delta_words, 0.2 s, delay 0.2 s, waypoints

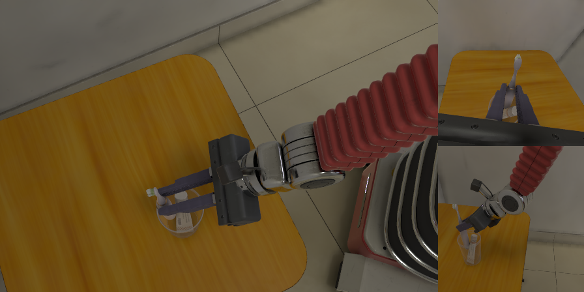R -60 748 187, -75 66 -7, -13 -5 99, 21. Camera 1388, 3 93 36, 100 -4 0

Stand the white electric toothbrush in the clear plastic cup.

R right 2 down 37 near 1 tipaway 0 close 21
